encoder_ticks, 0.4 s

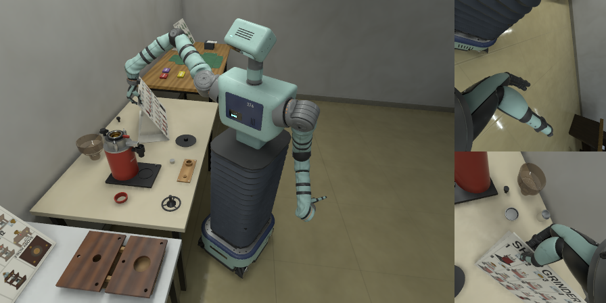R joints 59 134 -101 95 140 -56 14, 156 -660 969, -38 31 -87, 67 -56 -49, 0, tips 14 32 104, 20 42 105, 4 43 105. L joints -27 -1 22 82 30 -135 -22, -131 396 653, -89 44 7, 30 49 82, 81, tips 13 10 103, 18 -89 104, 3 -90 105. Torso joints 256. Base. Camera 894 466 1633, -65 -44 -62, -59 81 5
2715,3569,899,3125,3646,1416,2207,0,14,32,104,20,42,105,4,43,105,1738,2039,2298,2980,2386,507,1794,81,13,10,103,18,-89,104,3,-90,105,256,0,0,2048

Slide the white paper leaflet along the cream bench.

2673,3570,979,3212,3582,1431,2326,0,17,53,95,16,30,99,4,37,102,1738,2040,2298,2980,2386,507,1794,81,13,10,103,18,-89,104,3,-90,105,256,0,0,2048
